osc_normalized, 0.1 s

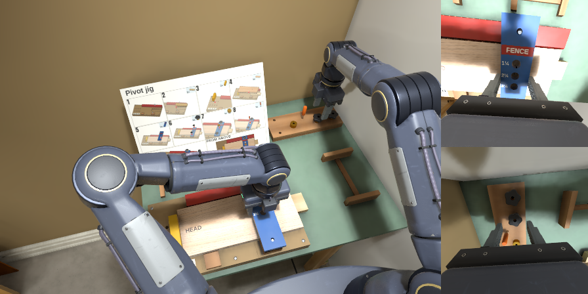R 648 -273 945, 0 0 -100, -100 0 0, 52. L 360 29 947, 0 0 -100, 0 -100 0, 58. Base. Camera 81 177 1673, 57 -10 -82, -23 -97 -4

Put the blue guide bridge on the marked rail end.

[0.000, 0.000, 0.000, 0.000, 0.000, 0.000, 0.05, 0.000, -0.002, -0.008, 0.000, 0.000, 0.000, 0.13, 0.000, 0.000, 0.000]
